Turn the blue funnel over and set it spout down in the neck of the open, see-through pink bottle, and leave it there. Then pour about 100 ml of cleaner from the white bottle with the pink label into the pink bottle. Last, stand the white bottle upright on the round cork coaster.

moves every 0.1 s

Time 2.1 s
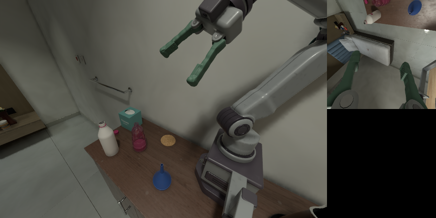C532 R503512319433574496548539421100

R500500500500500500460
R498504500499499499460
R494511499498496497460
R490520497497493495471
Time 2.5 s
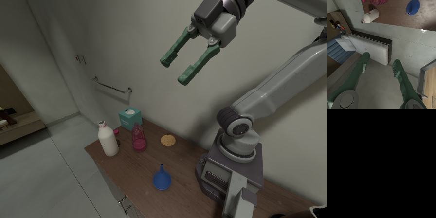C532 R502514319435575493551536422059

R487528497495490494500
R485534499492488493500
R485536501490487494500
R486536502490486495500
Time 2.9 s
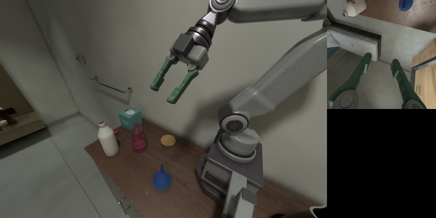C532 R495530319446579471568520429050

R487536503489486496500
R490536504489486497500
R492536505488486498500
R493536506488487499500
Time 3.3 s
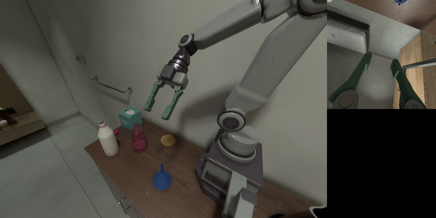C532 R491544321457575450580507441050

R495536507488488500500
R498536507488488501500
R499535507488489502500
R500534506488490503500
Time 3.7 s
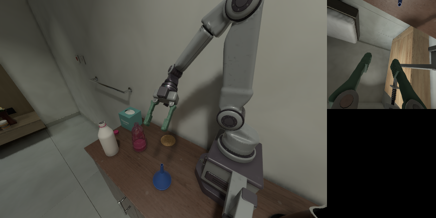C532 R490560324466562429589497455050

R501534506489491503500
R503534506489491503500
R504534506489492503500
R505534506489492504500
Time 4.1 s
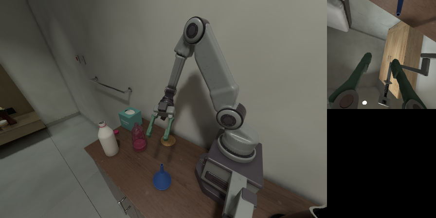C532 R491577326475545414595495469050

R506534506489493504500
R507534505489494504500
R508535504488495505500
R508535504489496505500
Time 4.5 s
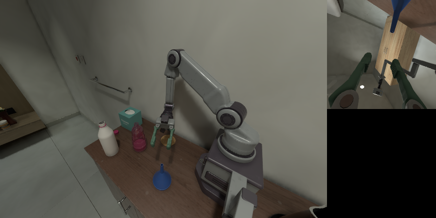C532 R495592328480526405598498479050

R508533503491498504500
R506526500494499503500
R502518496497500502500
R499511495
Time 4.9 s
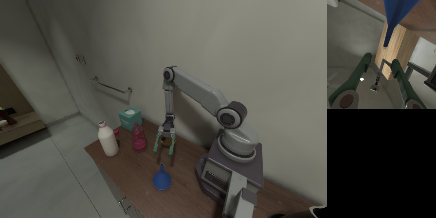C532 R497602328480517403598500480050

R499506497
hold
R500501500
hold
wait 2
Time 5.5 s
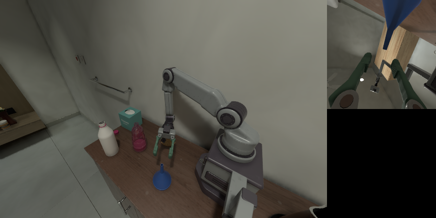C532 R496604327480517404598500480050

R500504497
R499509494
R499515491
R498519488
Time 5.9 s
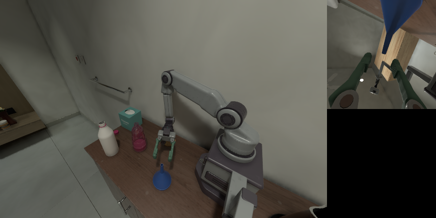C532 R496607325480517404598500480050

R498521486
R498521486
R498518488
R499514491
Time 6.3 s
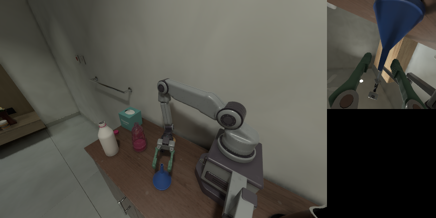C532 R495616319480517403598500480050

R499511493
R499509494
hold
hold
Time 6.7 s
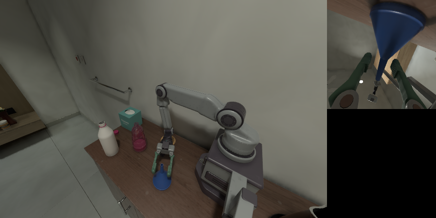C532 R495620316480517403598500480050

R500500500
hold
R501500500500500500460
R501500500500500500460
R500500500500500500460
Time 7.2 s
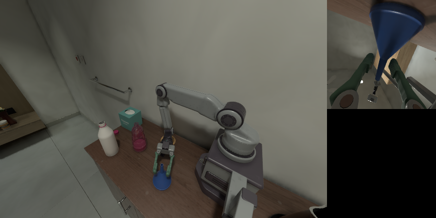C532 R495620316480518404598500480031

R500500500500500500469
hold
hold
R500498500
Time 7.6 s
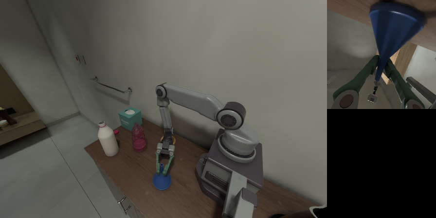C532 R495620316480518404598500480010

R500490500
R499482501501500500500
R498482506506500500500
R496486512513500500500
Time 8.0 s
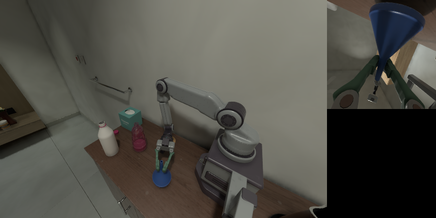C532 R495614318480522404598501480010

R494491516517500500500
R494494518518500500500
R494497518518500500500
R494500519519500500500
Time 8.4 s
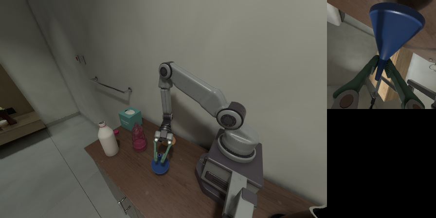C532 R492611325480546414598506481010

R494501519519500500500
R494502519519500500500
R495504520519500500500
R495505520519500500500
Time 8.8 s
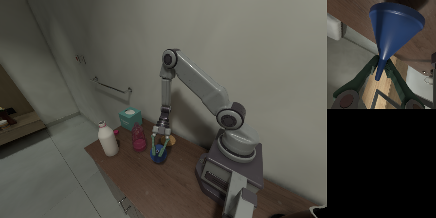C532 R490612334481569430598511484010

R495505520519501500500
R495505521519500499500
R494504521519500499500
R494504521519500500500
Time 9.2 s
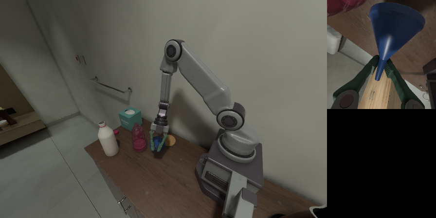C532 R488614343482586453598514487010

R495504520519500500500
R495503520519499499500
R494501520519499498500
R494500520519499499500
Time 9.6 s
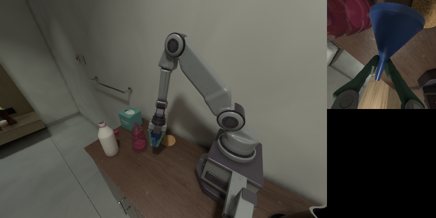C532 R486616352484596479599515493010

R494499520519499499500
R495498519519498499500
R494497518520498499500
R495495518519498500500
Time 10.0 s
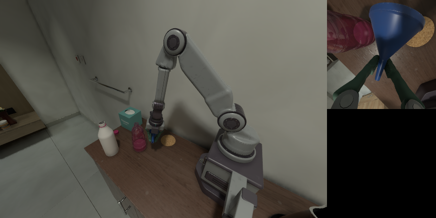C532 R483615361485599507599515500010

R495493517519498500500
R495492516519499500500
R495491515519499499500
R495489514519498499500
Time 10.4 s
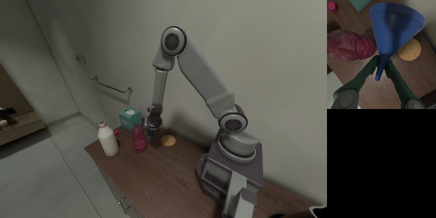C532 R481611368486593534599513507010

R495488513519498500500
R495487512519498501500
R495485511519498501500
R495484510519498501500
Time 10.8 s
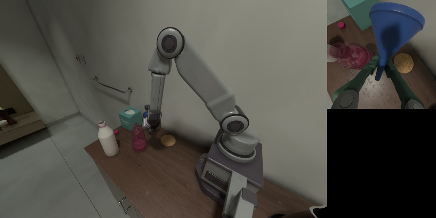C532 R479606373484581556599510513010

R494483508519499501500
R493482507519498501500
R492481506519498502500
R491480504518498503500
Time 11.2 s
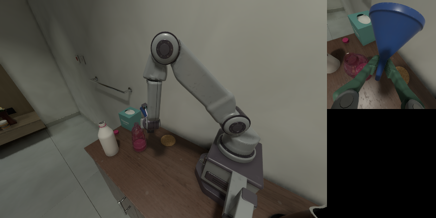C532 R476597377480559578598507520010

R490480503518498503500
R489480502519498503500
R489480500519498503500
R488480499519497504500
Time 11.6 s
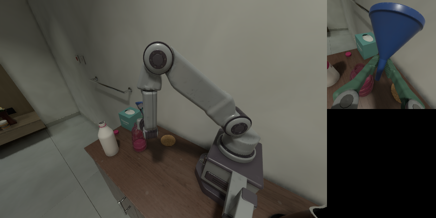C532 R472589378476537590597505524010

R487480498519497504500
R486480496519498504500
R485481495518499504500
R484484494518498504500
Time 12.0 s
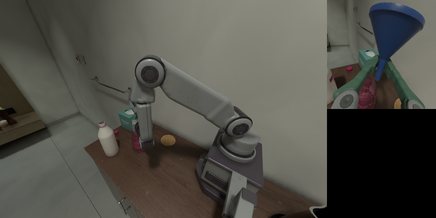C532 R465579376471506595596502529010

R484488493517498504500
R486492493515499503500
R491500495510499502500
R496507497505499501500
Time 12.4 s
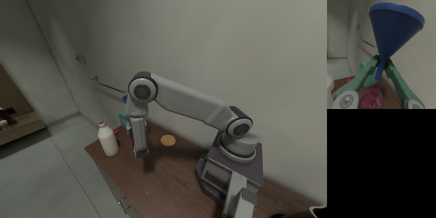C532 R460576373469484594595500531010

R498507499
hold
R500501500
hold
hold
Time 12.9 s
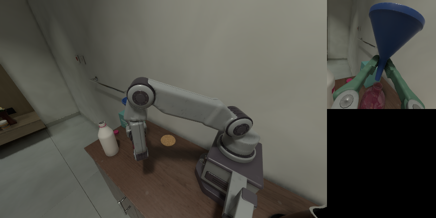C532 R459578373469483593595500532010

R501503502
R503507503
R503509504
R503510503
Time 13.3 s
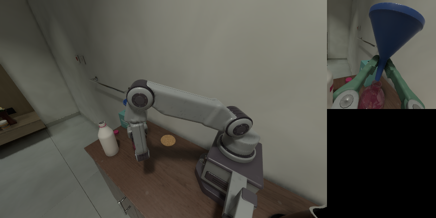C532 R460581374469483593595500532010

R502510502
R500510501
R500511500
R500511500
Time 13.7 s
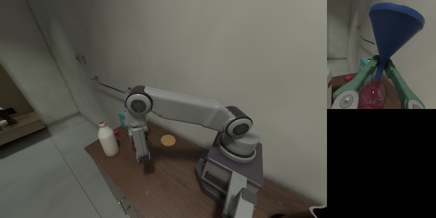C532 R460585374469483593595500532010

R500509500
R500507500
R500504500
hold
